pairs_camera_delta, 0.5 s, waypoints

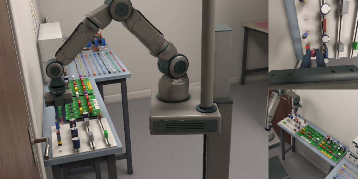R -309 124 1385, 5 93 36, 97 -13 22, 14. Base. Camera 725, -6 -93 -36

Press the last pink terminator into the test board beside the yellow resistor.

position x=+15 y=-79 z=+182 rotation rx=+0.5 ry=+0.5 rz=-0.1 grip=-14 | base forward=+0 left=+0 turn_left=+0.0
